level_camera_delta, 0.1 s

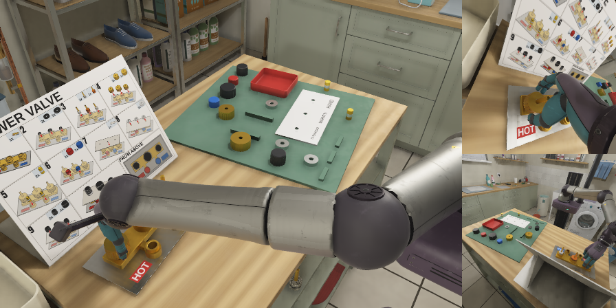R -235 660 514, 1 100 -2, -53 2 85, 57, tips 15 10 124, 23 82 125, 6 82 125, -10 40 62, -22 41 55. Base. Camera 1577, 0 64 77, 100 0 0

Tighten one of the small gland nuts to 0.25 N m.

R502502501501445501498t500502500i500500500m500500500r500500502l501498503 B500500500
